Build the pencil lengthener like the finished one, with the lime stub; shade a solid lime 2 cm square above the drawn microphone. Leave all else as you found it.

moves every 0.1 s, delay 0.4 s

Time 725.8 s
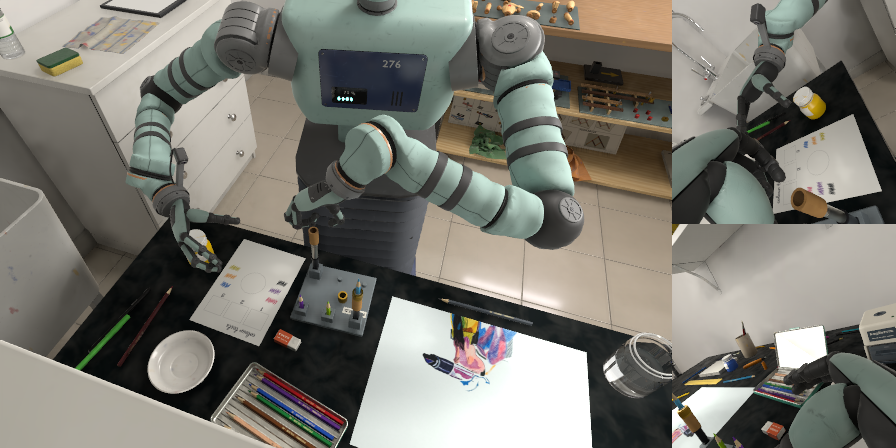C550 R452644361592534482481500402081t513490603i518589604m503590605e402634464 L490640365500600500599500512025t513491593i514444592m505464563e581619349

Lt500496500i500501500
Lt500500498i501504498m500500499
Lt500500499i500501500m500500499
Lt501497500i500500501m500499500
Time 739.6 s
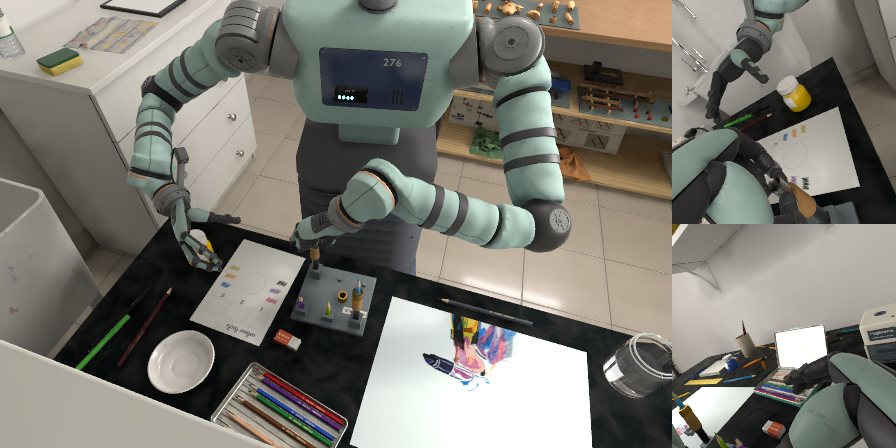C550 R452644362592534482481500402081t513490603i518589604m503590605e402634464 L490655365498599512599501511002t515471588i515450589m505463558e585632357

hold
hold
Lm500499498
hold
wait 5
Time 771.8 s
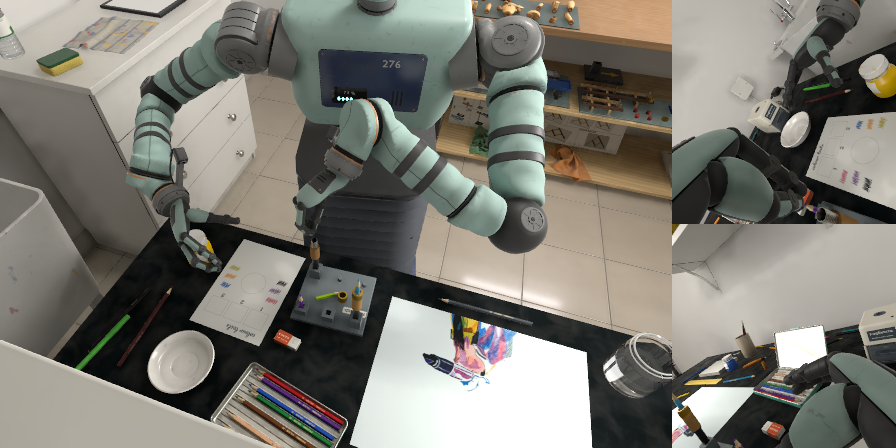C550 R452644361592534482481500402081t513490603i518589604m503590605e402634464 L489640365494599486578514561000t512464604i520458605m506457605e572626353

hold
hold
hold
hold
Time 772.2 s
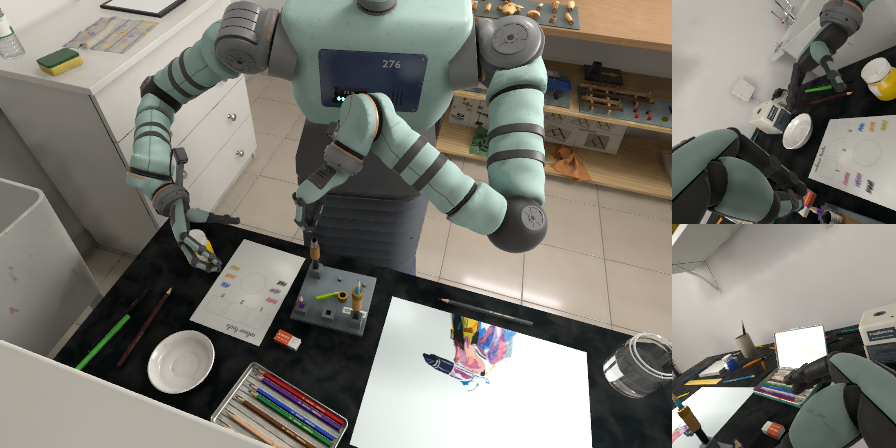C550 R452644361592534482481500402081t513490603i518589604m503590605e402634464 L489638365494599485578514561000t512464604i520458605m506457605e571625352

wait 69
L501499502
L501500503
hold
hold
hold
hold
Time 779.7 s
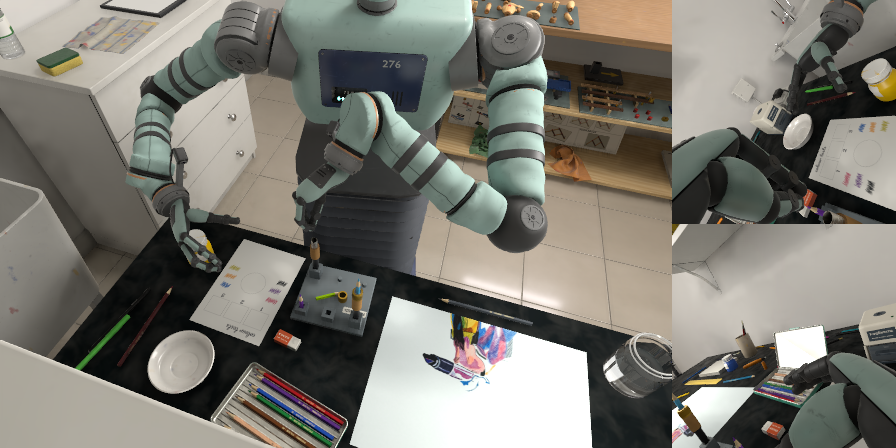C550 R452644361592534482481500402081t513490603i518589604m503590605e402634464 L489638366494599485578514561000t512464604i520458605m506457605e571625352

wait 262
Ri499500500m500489500
Ri497500500m500467492
Ri496500500m501452473
Ri496500500m502460461
Rm502479466
hold
Rm500499493
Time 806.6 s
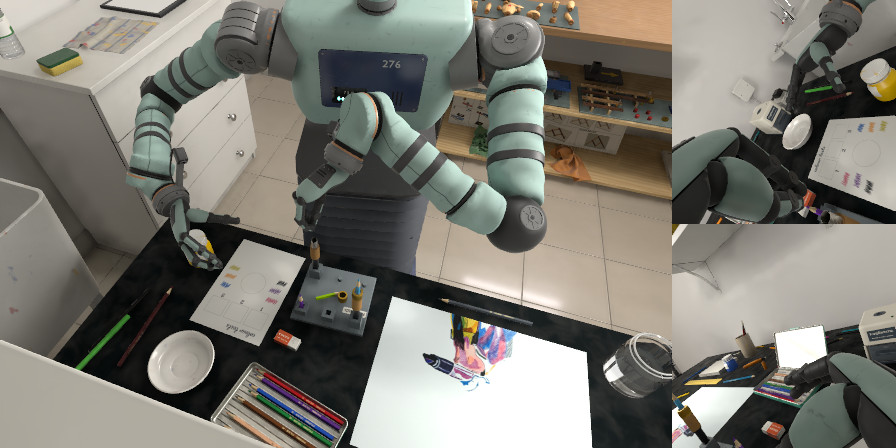C550 R452644361592534482481500402081t513490603i517589604m503576605e402634464 L489638366494599486578514561000t512464604i520458605m506457605e571625352

hold
hold
R509498500500499505500t500505501i500495501 L508500499504500503500t501498499i500500499m500500499
R517497498500497511500t500509500i500490496 L517501497508501505500t501506500i501492501m500493500
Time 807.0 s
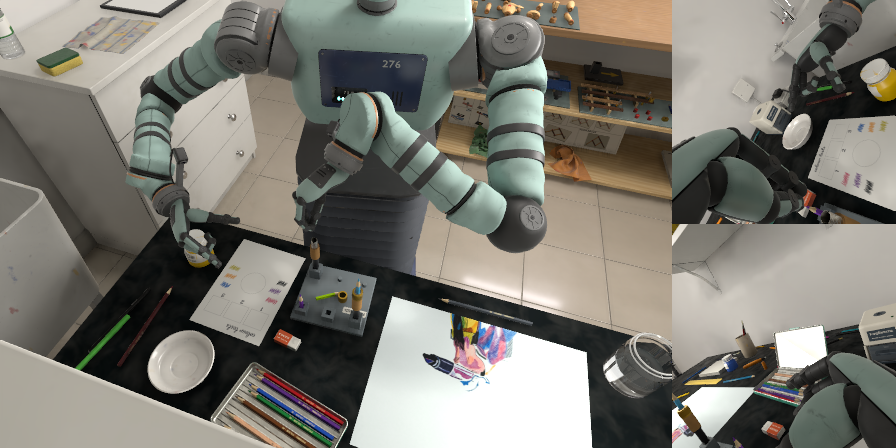C550 R452644361592534482481500402060t513489603i513588604m505537565e402634464 L489638366494599485578514561000t512464604i520458605m506457605e571625352

R522497496499496515500t500511496i500488492e485486477 L526503495512501508500t501516501i501484501m501485500
R524498494499496517500t500513489i500491488e489492472 L530504493515501509500t501519500i501482500m500482500
R523500489499496518500t500512487i500491488 L530505493516501509500t500515500i500483499
R520502484499497518500t500511490i500490493 L529505494515501509500i499490499
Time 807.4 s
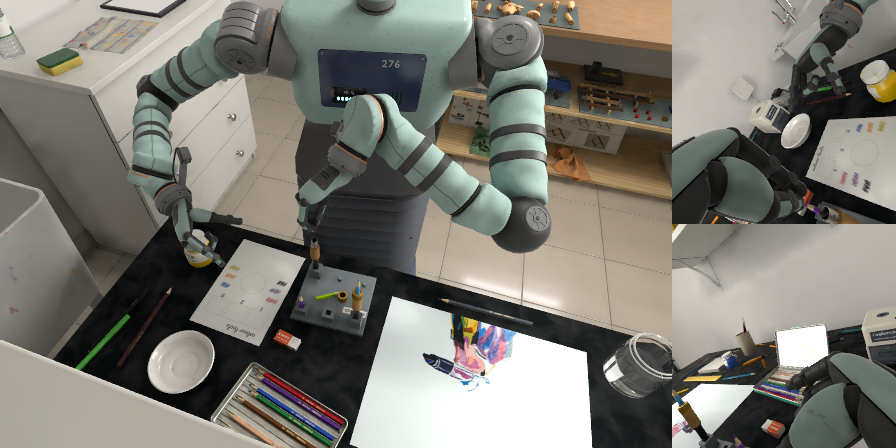C550 R454644361591539483482499402056t513492604i513584605m505537563e401633463 L491638365491599490578513561000t512464604i520459605m506456605e573626353

R521502482499497518500t501511495i501489497 L529505494515502509500e545513528
R524501483498496518500t501510498i501490500 L530505493516502510500e543511530
R527499485498496518500t501512499i501490500 L530506493516501509500e539506529
R530497487499496518500i501495500 L530506494515501509500e534503528
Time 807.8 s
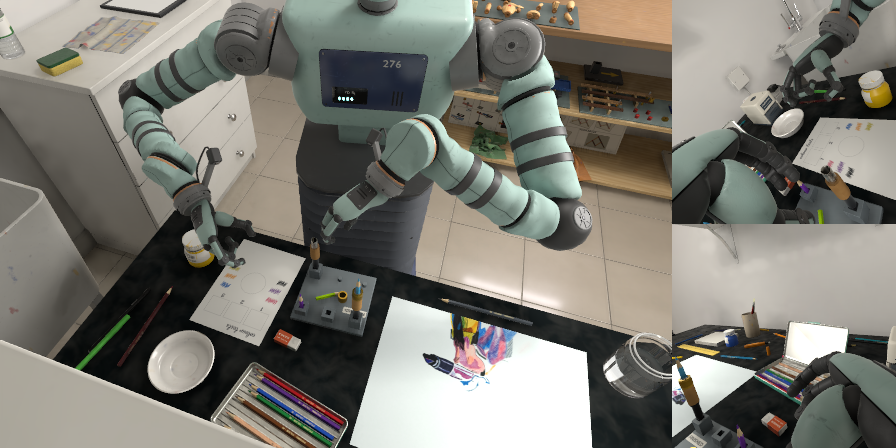C550 R464646356577563489490494401030t513510592i513567592m505537563e395630447 L505641362477596515577509563032t513482604i521439606m506438605e599633361

R532496490499496518500i501496500 L530506494515501509500e530502528
R533495494499497518500t500501501i500499500 L529506494515501509500e525502526
R533494499499497518500t500500499i501491497m500500499 L525505494513501508500
R532494503499496518500t500497500i500499500m501500500 L519504496510501506500
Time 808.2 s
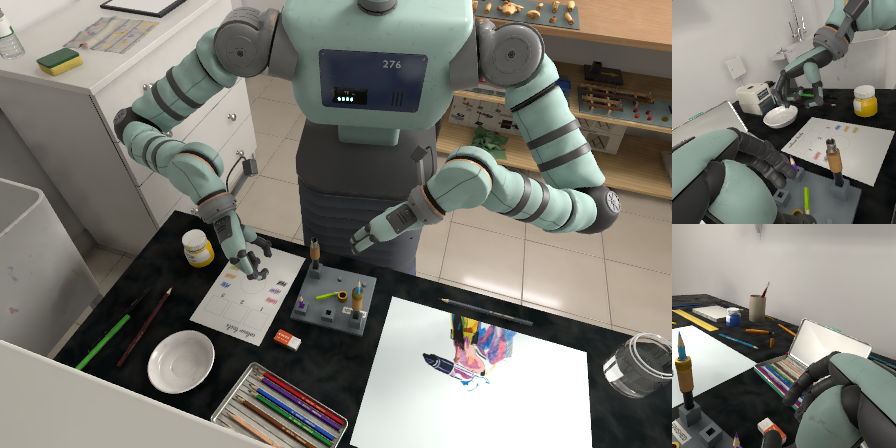C550 R473647349560579491497491400014t514521590i514557592m505537563e398634432 L515643360467588535578504562034t513484604i520438606m506437605e613636370

R530494506499496518500t500501499i500498499m501500500 L510501499506500503500
R528494510499496518500t500501500i499503501m500500501 L503499500502500501500
R522496513499496518500 L500499501
R516501514499496518500
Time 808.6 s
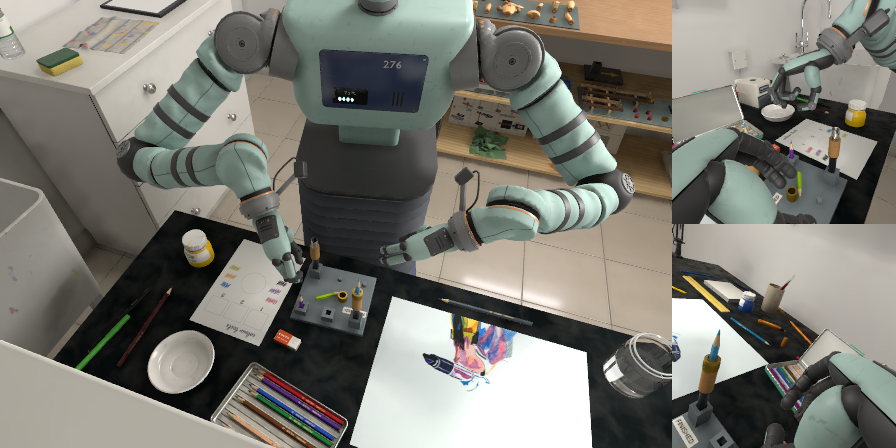C550 R488646347534594493506491401008t514524590i515551590m505536562e409634402 L528646357457572554579501562034t513484604i520438606m506437605e626636383

R509507513499496518500
R504513511499496518500
R503516507499496518500
R504518504499496518500
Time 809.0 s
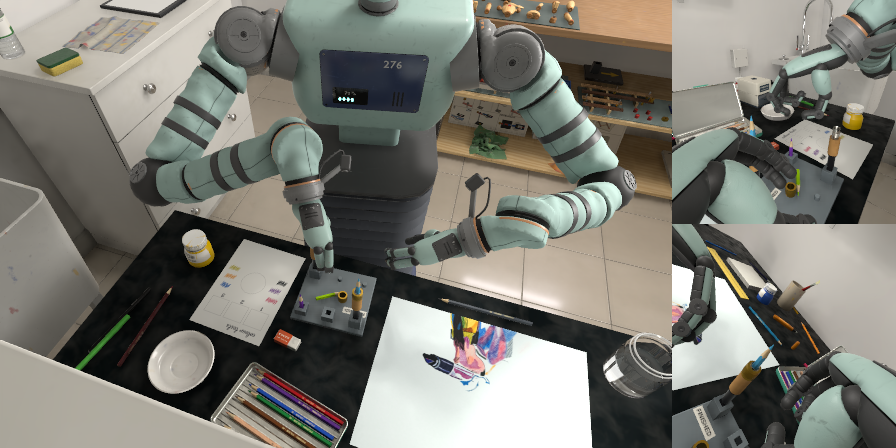C550 R497645350511599493513492401008t514525590i515554591m505536563e419632388 L529646357456571556579500562034t513484604i520438606m506437605e627636383

R504519503499497517500
R504519502499497516500e517497490
R501518501500497512500e510492491
R498519500500498508500e503496497
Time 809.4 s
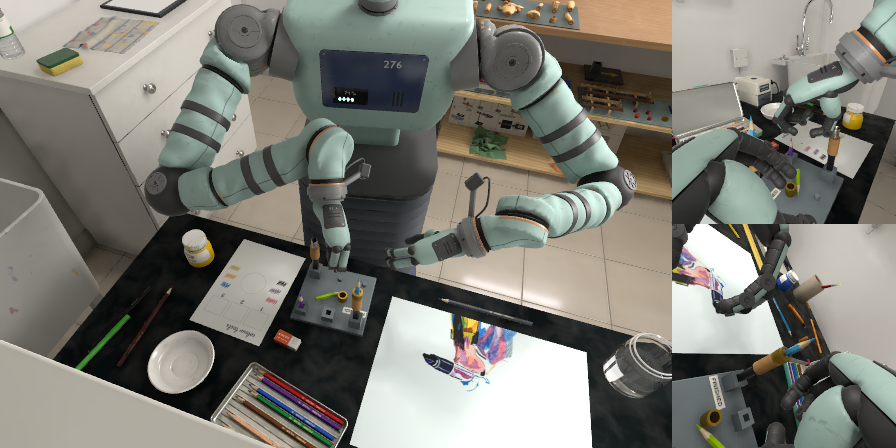C550 R499652354484598492521495402008t514525590i515554591m505536563e428630381 L529646357456571556579500562034t513484604i520438606m506437605e627636383

R495519499
R494519498
R494517498
R494513498
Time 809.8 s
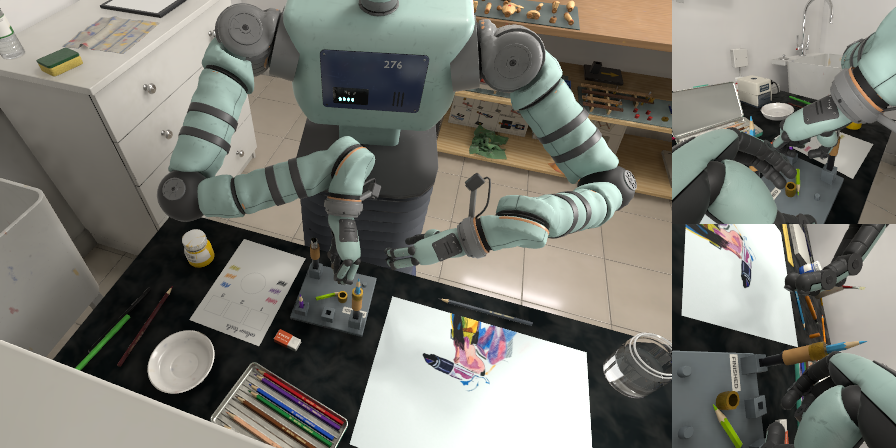C550 R499660354464593490526499403008t514525590i515554591m505536563e435629376 L529646357456571556579500562034t513484604i520438606m506437605e626636383

R496507499
R499501501
hold
hold
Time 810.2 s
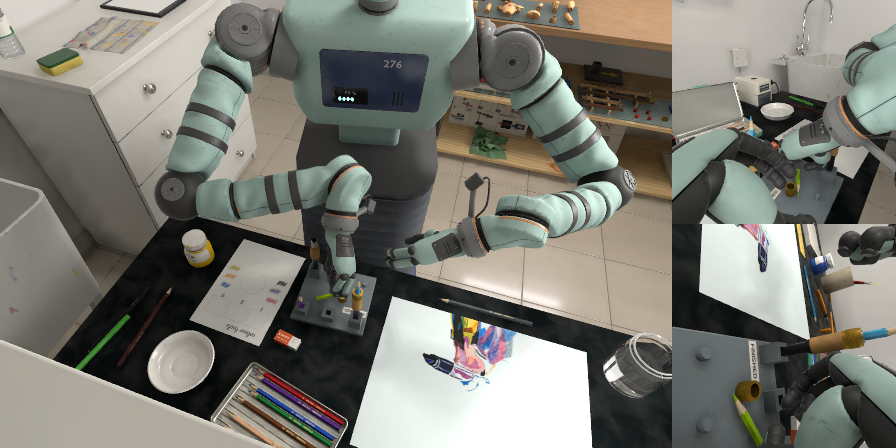C550 R497669352462592490526500403008t514525590i515554591m505536563e433630378 L529646357456571556579500562034t513484604i520438606m506437605e626636383

hold
hold
R499498501 L499499501
L498499502
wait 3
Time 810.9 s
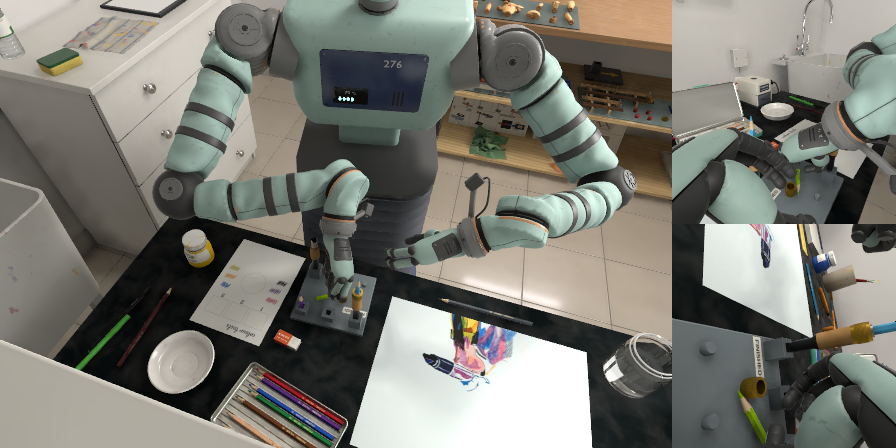C550 R496670352462592490526500403008t514525590i515554591m505536563e432631379 L529646357456571556579500562034t513484604i520438606m506437605e626636383

R499501501
R499504501
R499507501
R500509501
R500509501
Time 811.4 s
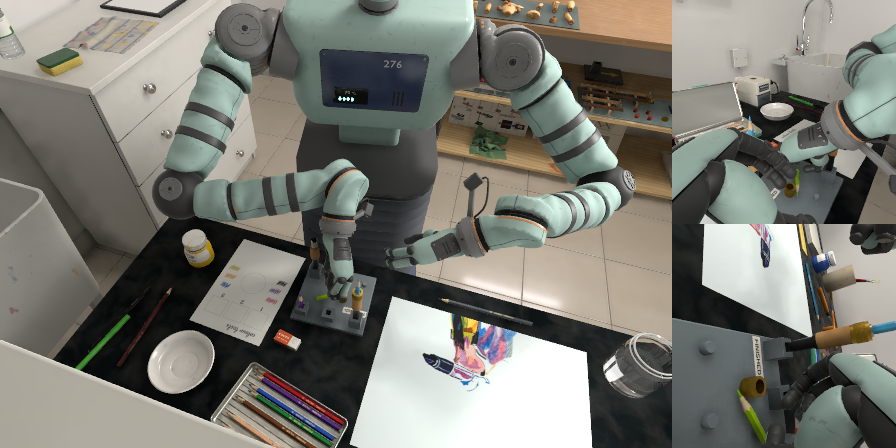C550 R496670352463592490526500403008t514525590i515554591m505536563e432630379 L528646357456571556579500562034t513484604i520438606m506437605e626636383

R500508501
R500506501
R500505501
hold
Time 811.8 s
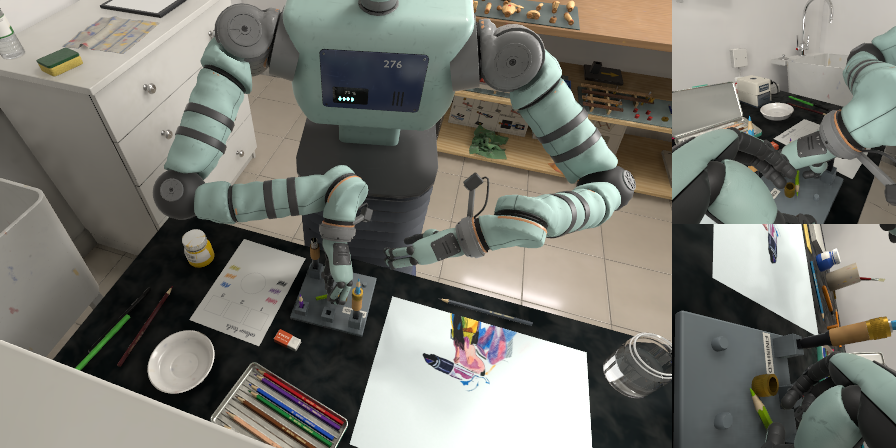C550 R496674352462592490526500403008t514525590i515554591m505536563e432631380 L528646357456571556579500562034t513484604i520438606m506437605e626636383

hold
Rt500502500i500498500
Rt501505500i501495500
hold
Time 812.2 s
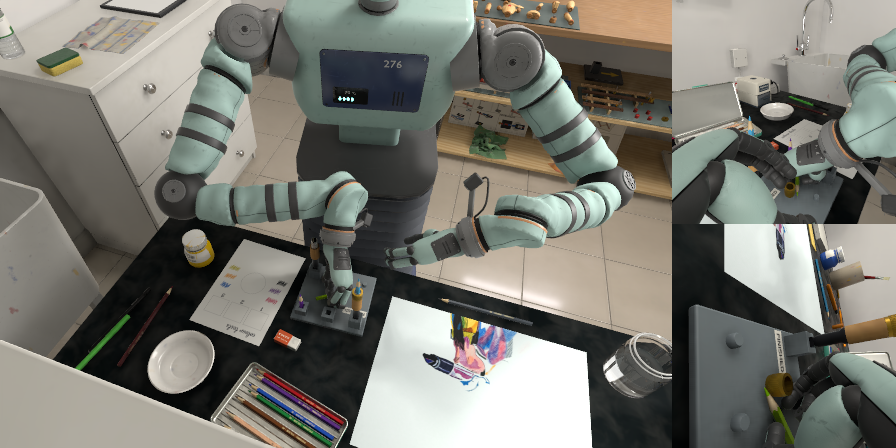C550 R496677352462592490526500403008t514525590i515554591m505536563e432632380 L528646357456571556579500562034t513484604i520438606m506437605e626636383

Ri500495500
Ri500495500
Rt500501500
Rt500502500i501495500
Rt500503500i501495500
Rt500499500i500499500
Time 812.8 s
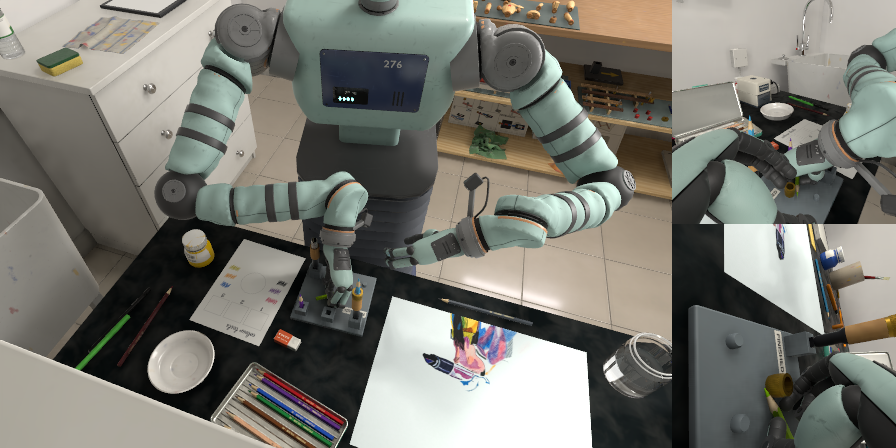C550 R496677352463592490526500403001t515529590i515550591m505536563e432632380 L528646357456571556579500562034t513484604i520438606m506437605e626636383

Rt500501499i500498499m500500499
Rt500503498i500496497m500500497
R499497501
R499493501i501496498m500500497
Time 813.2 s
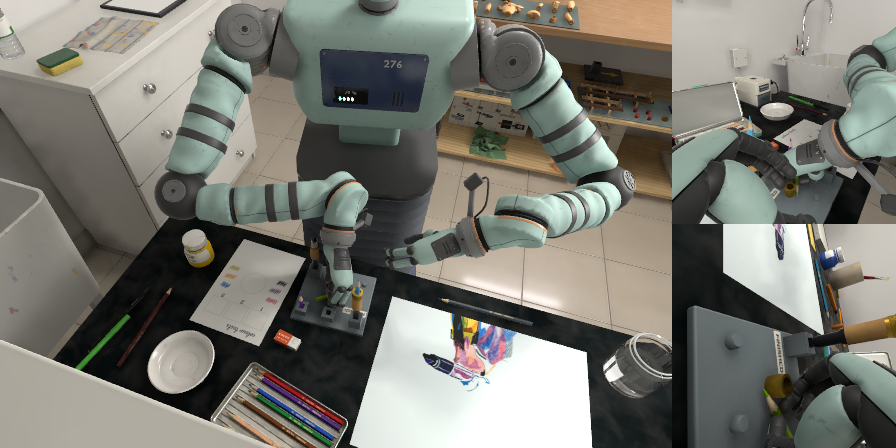C550 R496677352463592490526500403000t515530591i516547592m505536563e432632380 L528646357456571556579500562034t513484604i520438606m506437605e626636383

R499490501m500500497e500495496
R500489501t500502499i500498499
R500488501m500500498
R501487501
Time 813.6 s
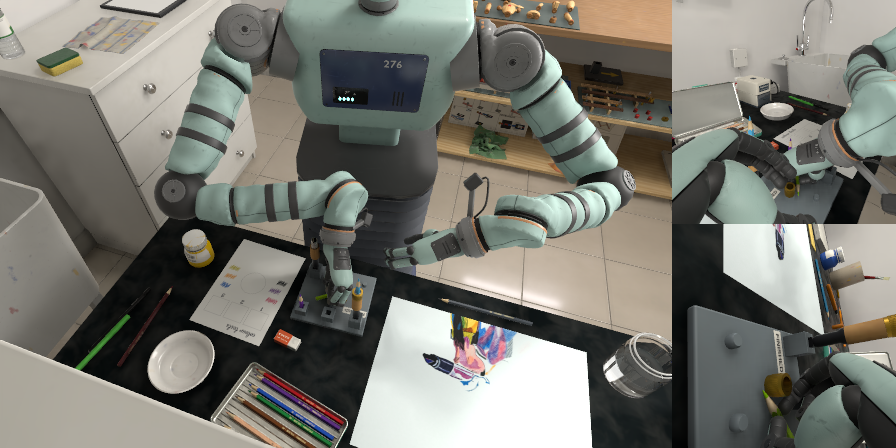C550 R496676352463592490526500403000t515530590i515547592m505537560e432632380 L528646357456571556579500562034t513484604i520438606m506437605e626637383

R502486502
R502486502
R501490501
hold
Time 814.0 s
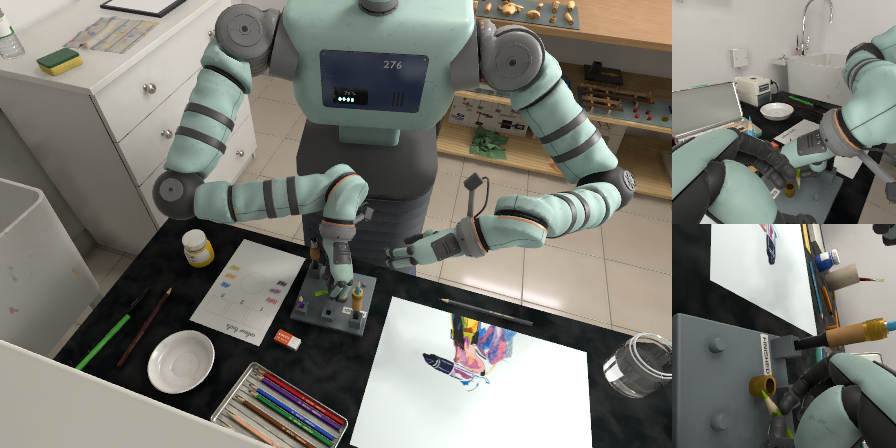C550 R496672352463592490526500403000t515530590i515547592m505537557e432631379 L528646357456571556579500562034t513484604i520438606m506437605e626637383

hold
hold
R499490502501500497500
R499480501503499493500
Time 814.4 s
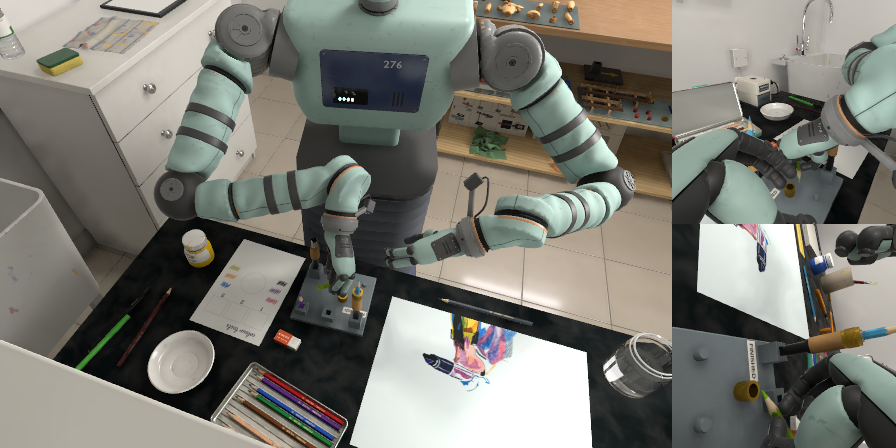C550 R497668352463592490526500403000t515530590i515547592m505537557e433631378 L528646357456571556579500562034t513484604i520438606m506437605e626637383

R499473501504499490500
R498470501505499489500
R497471500505499488500
R497473501505499487500
R497477502506499486500
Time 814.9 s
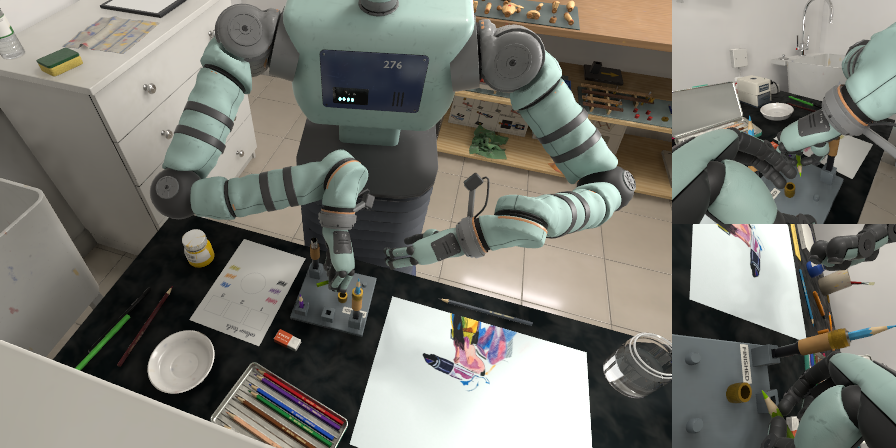C550 R497664352467594492527501404000t515530590i515547592m505537557e431629378 L528646357456571556579500562034t513484604i520438606m506437605e626637383

R497482503507499485500
R497484503507499484500
R496485503507499483500
R496485503507498483500
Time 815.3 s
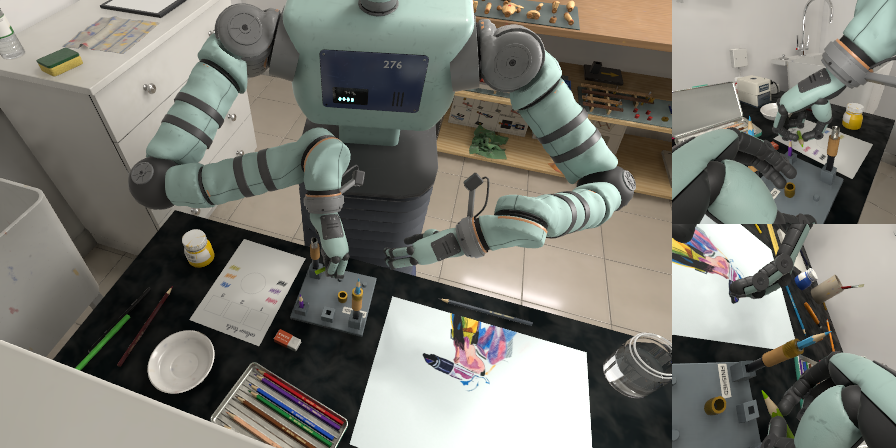C550 R497652352485599498528502404000t515530590i515547592m505537557e423623379 L528646357456571556579500562034t513484604i520438606m506437605e626637383

R496485503507498484500
R496487503507499484500
R496489504507499483500
R496492506507499483500
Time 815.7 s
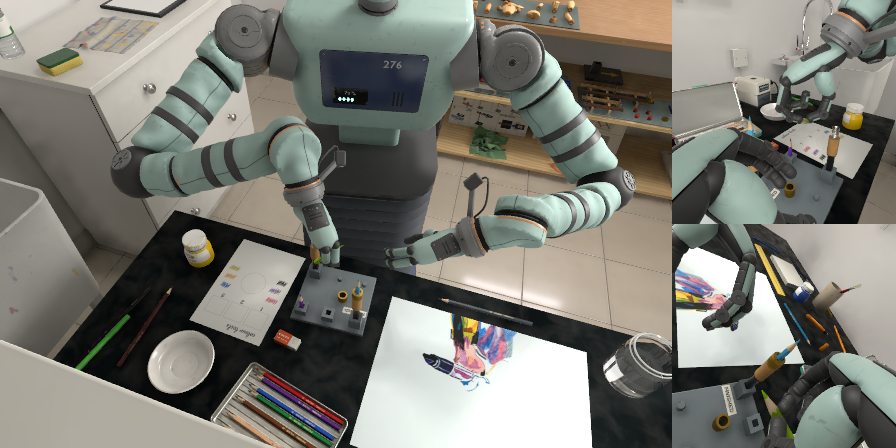C550 R496645354510599508531505405000t515530590i515547592m505537557e415622385 L528646357456571556579500562034t513484604i520438606m506437605e626637383

R495496508507499483500
R495499508507499483500
R495499508507498484500
R495499509507498484500
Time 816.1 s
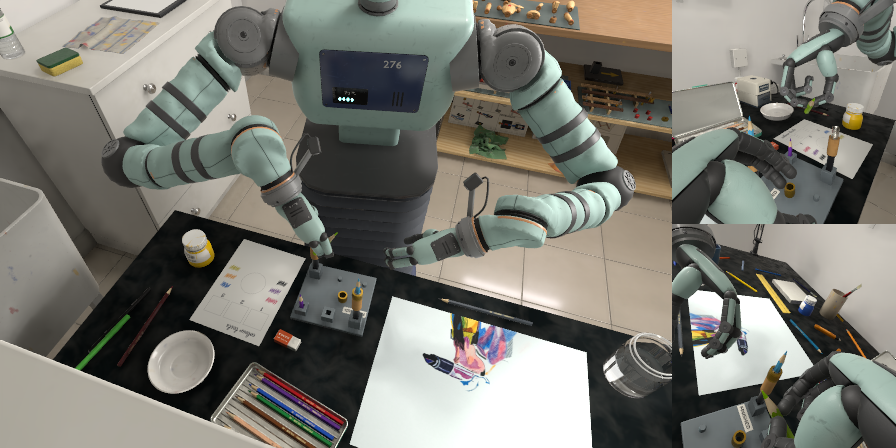C550 R496640355534592519535506406000t515530590i515547592m505537557e408625394 L528646357456571556579500562034t513484604i520438606m506437605e626637383

R496500509507499483500
R496500509507499483500
R496500509507499483500
R496500509507498483500
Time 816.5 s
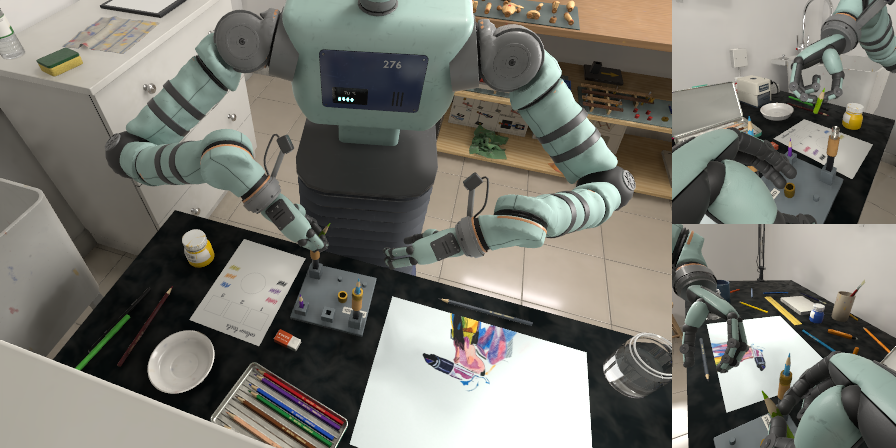C550 R494638359555578528538506408000t515530590i515547592m505537557e403630406 L528646357456571556579500562034t513484604i520438606m506437605e626637383

R496500509507498484500e507517522
R496502508506499486500
R497505506505499489500
R499507504503499493500
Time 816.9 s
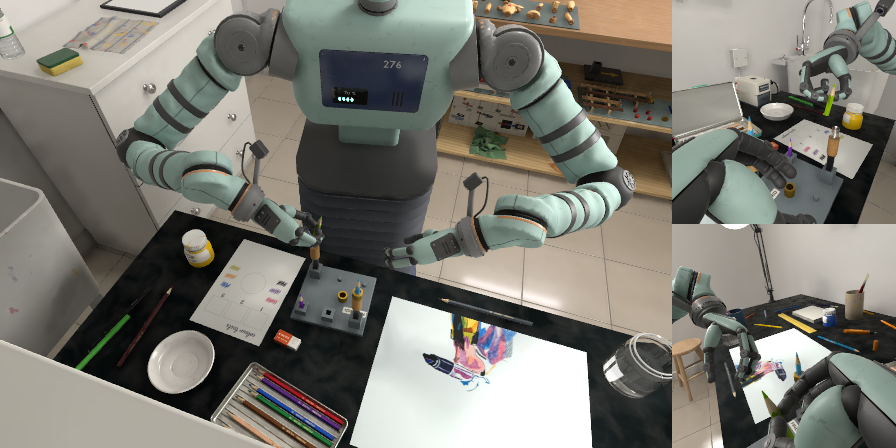C550 R493638362573558536541505409000t515530590i515547592m505537557e403637418 L528646357456571556579500562034t513484604i520438606m506437605e626637383

R500508502
hold
R500501501
hold
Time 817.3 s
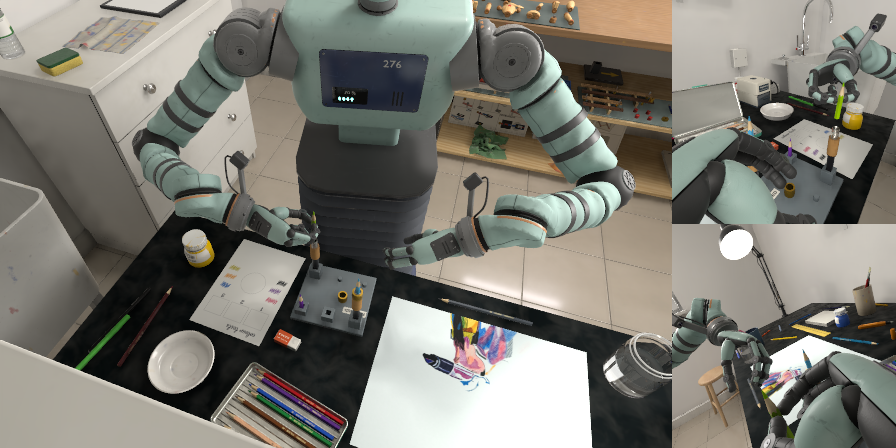C550 R491639366582538542544503410000t515530590i515547592m505537557e406643427 L528646357456571556579500562034t513484604i520438606m506437605e626637383

L500499501
hold
R500501501
R500504500
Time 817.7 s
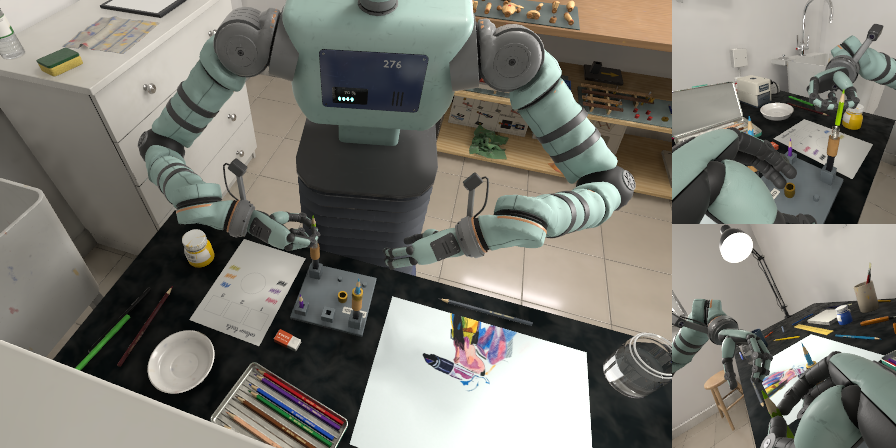C550 R491641366583536543544503410000t515530590i515547592m505537557e407645429 L528646357456571556579500562034t513484604i520438606m506437605e626637383

R500504500
R500503501
R500503501
R500503501
R500502501
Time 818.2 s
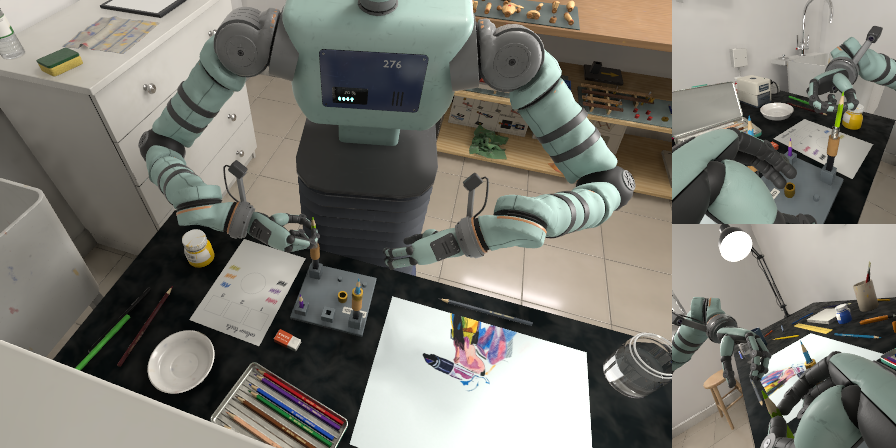C550 R491642366583536543544503410000t515530590i515547592m505537557e407645429 L528646357456571556579500562034t513484604i520438606m506437605e626637383

hold
hold
hold
R500501501
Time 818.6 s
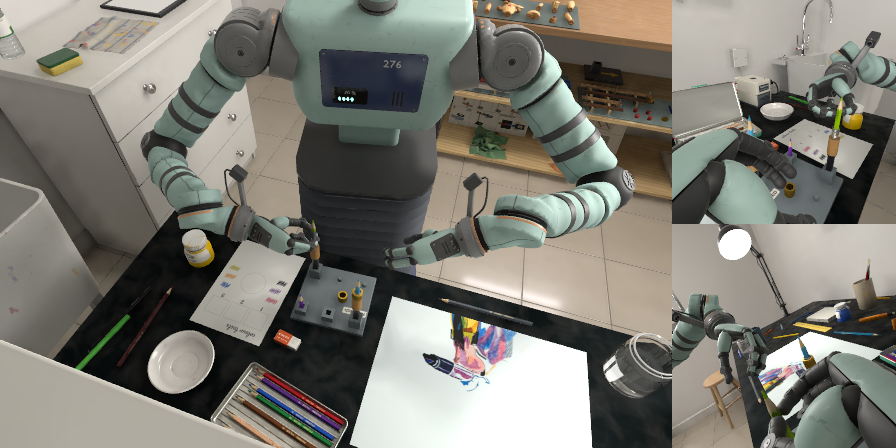C550 R491645366583536543544503411000t515530590i515547592m505537557e408646430 L528646357456571556579500562034t513484604i520438606m506437605e626637383

R500503501
R501504501
R501504501
R500502501
R500501501i500499500
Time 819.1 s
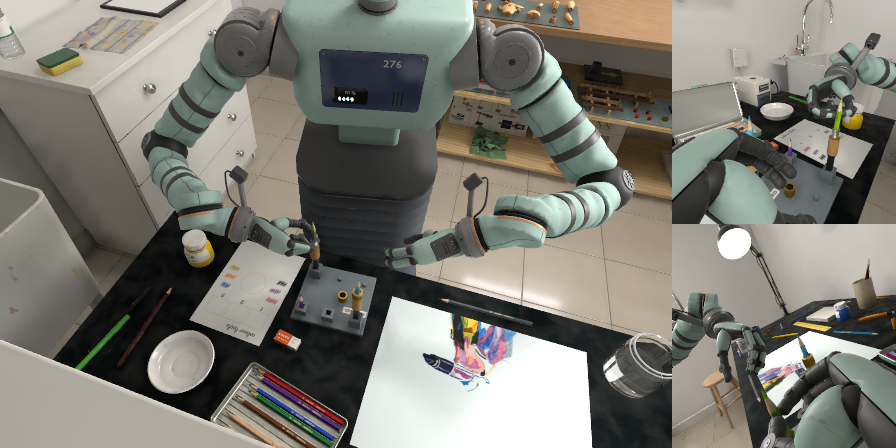C550 R491645366583536543544503410000t515530590i515547592m505537557e408646430 L528646357456571556579500562034t513484604i520438606m506437605e626637383

Rt500501500
Rt500499500i500501500
Rt500498500i500502500
Rt500495500i499506500m500500501
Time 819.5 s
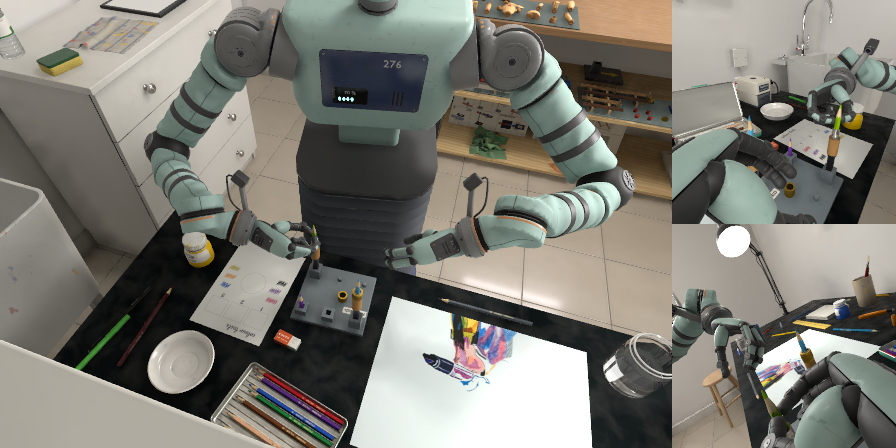C550 R491647366583536543545503411000t515530590i515547592m505537557e409647431 L528646357456571556579500562034t513484604i520438606m506437605e626637383

Rt500491502i499509500m500500502
Rt500493501i499508500m500500504
Rm500500504
Rt500499499
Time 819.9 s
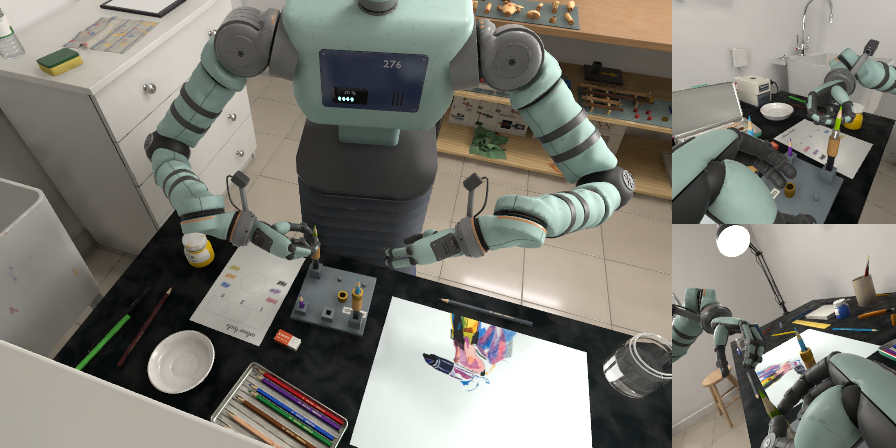C550 R491648366583536543544503410000t515529590i515548592m505537557e409647431 L528646357456571556579500562034t513484604i520438606m506437605e626637383

hold
Rm500500501
hold
hold
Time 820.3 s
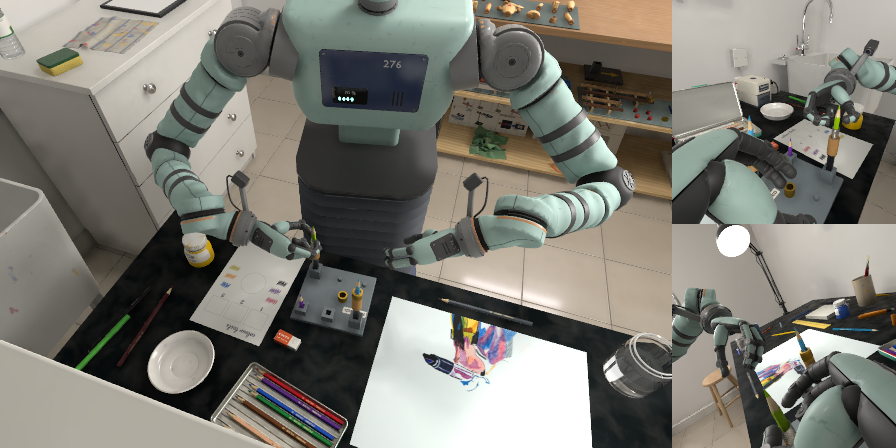C550 R491648366583536543544503410012t515522591i514556592m505536561e409647431 L528646357456571556579500562034t513484604i520438606m506437605e626637383

Lt500501500i500498500m500501500
Lt500507501i499492501m499508497
Lt500516501i496483501m498520483
Lt500522500i495478499m499525466
Lt500521498i494482497m501518465
Lm501507478
Lm500500489
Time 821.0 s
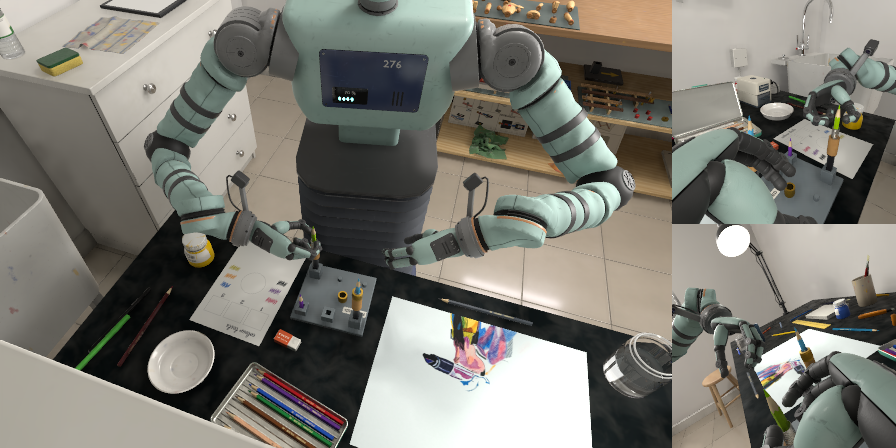C550 R491648366583536543544503410012t515522590i514557592m505536562e409647431 L528646357456571556579500562040t513490605i519429607m504446600e626637383

Lm500500495
hold
R495498498t499494500i499505500 L496497502498502499500t500492500i500505501
R487497494t499489501i499511500 L487494503493504497500t500488497i500511497
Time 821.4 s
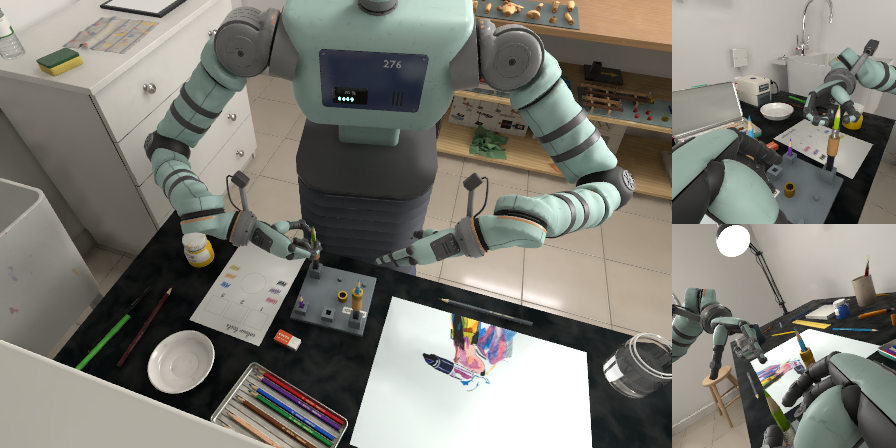C550 R491648366583536543544503410012t515522590i514557592m505536562e409647431 L528646357456571556579500562059t513509604i513412604m505464567e626637383

R480495490500501501500t498485504i498516504 L480492505489506494500t500485491i500512494
R475493489499502502500t499484509i499518510 L476491506488507493500t500487487i500510489
R471490488497504505500t499485512i499518512e488487499 L473490506487507493500t500489490i500509488
R468485488495506510500t501482509i501516507e484482501 L472489507485508493500t500496494i500508492
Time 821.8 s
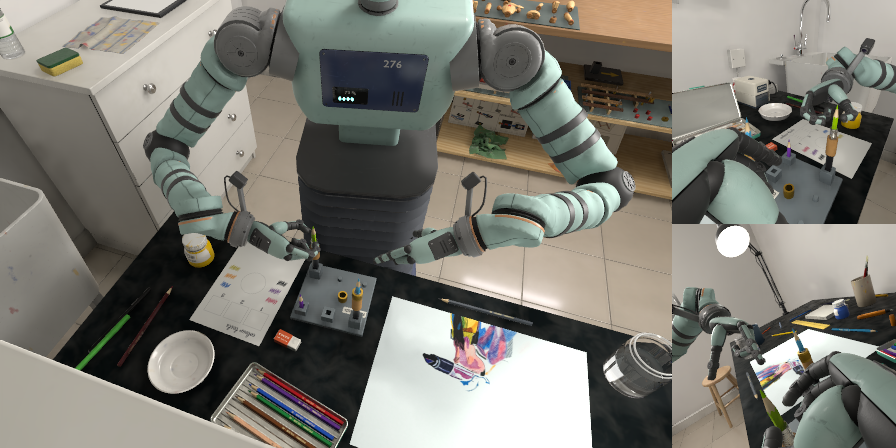C550 R490647365583536543544503410016t514519590i514559592m505536562e409647431 L527646357458573555580501560054t513506604i513415605m505464563e626636382

R466481489494507512500 L472488508485509493500t500497498i500503496
R467481490493508512500t500493500 L472489508485508493500t500498499i500499500e465490472
R470483491493508512500t499497499 L472489507485508493500t500495499i500501499m500500498e462488473
R474484492494507511500 L472489507485508493500t500499500i500502500m500500499e461484474
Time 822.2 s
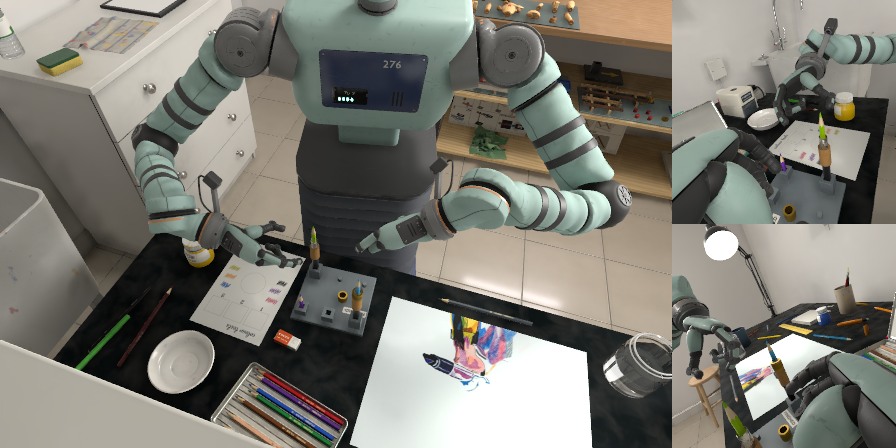C550 R478644359583542538540503408047t513500602i512583604m505536562e404642430 L516643359471586543586503551030t513490592i513431594m505464563e617634371

R482488494496505508500 L473490507485508493500t500498500i500503499e461482477
R492494498 L474490507486508493500t500498500i500503500m500500498e462481481
L477491507487507494500t500501500i500501500m500500501e464482485
L480492507489506494500e468484489
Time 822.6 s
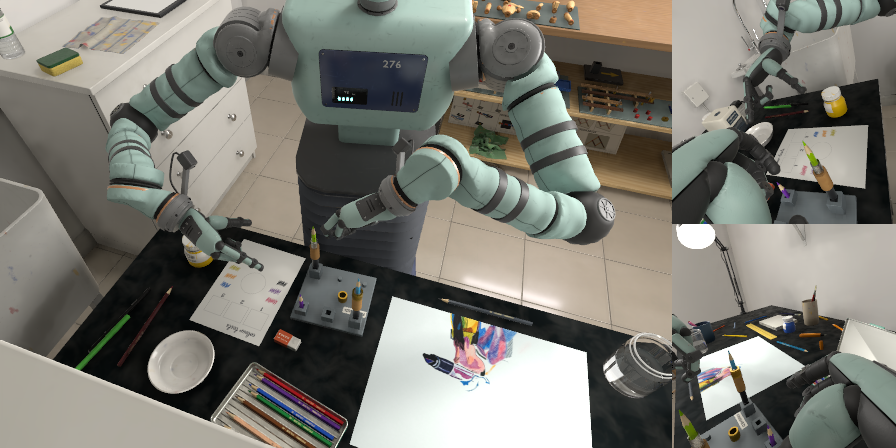C550 R463638355576560524529501404060t513490603i513589604m505536562e396632432 L504639362486596525592504538026t513486590i513433591m505464562e602629359

L486494505492505496500i500499500e477488493
L494496502
L500498501
hold
